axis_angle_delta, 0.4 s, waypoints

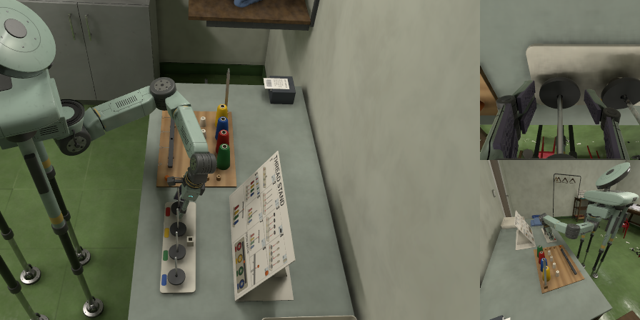R 522 -293 847, -30 11 -95, -35 -94 0, 69. Base. Camera 230 -1210 2187, 33 58 -74, 91 -41 8

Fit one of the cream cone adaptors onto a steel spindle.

position: 0.0 0.1 8.6; rotation: -0.36 -0.93 0.00 7.1
base: 0.0 0.0 0.0
